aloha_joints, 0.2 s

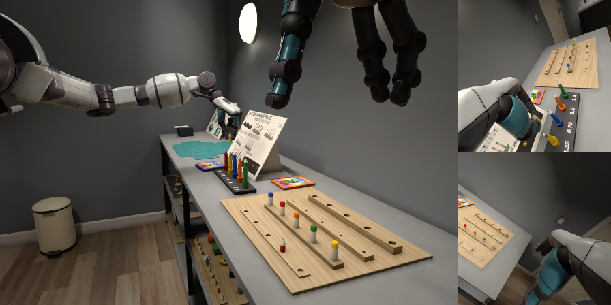R joints 42 108 -4 130 88 -61 43, 546 -408 406, 0 0 -100, 100 0 0, 119, tips 21 -14 152, 30 130 154, 6 130 155. L joints 81 63 -47 80 98 -68 -42, 780 481 195, 3 -3 -100, -66 75 -4, 0, tips 22 -43 152, 24 -70 154, 9 -55 79. Torso joints 463. Base. Camera 323 -657 415, 36 90 -23, 93 -37 -2
[1.412, 1.107, -0.817, 1.398, 1.719, -1.195, -0.729, 0.00, 0.022, -0.043, 0.152, 0.024, -0.070, 0.154, 0.009, -0.055, 0.079, 0.739, 1.891, -0.063, 2.272, 1.538, -1.057, 0.758, 1.00, 0.021, -0.014, 0.152, 0.030, 0.130, 0.154, 0.006, 0.130, 0.155, 0.463, 0.000, 0.000, 0.000]

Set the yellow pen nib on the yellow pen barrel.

[1.386, 1.097, -0.818, 1.350, 1.721, -1.175, -0.783, 0.00, 0.023, -0.051, 0.150, 0.025, -0.062, 0.151, 0.009, -0.055, 0.079, 0.738, 1.890, -0.065, 2.272, 1.538, -1.057, 0.757, 1.00, 0.021, -0.014, 0.152, 0.030, 0.130, 0.154, 0.006, 0.130, 0.155, 0.463, 0.000, 0.000, 0.000]
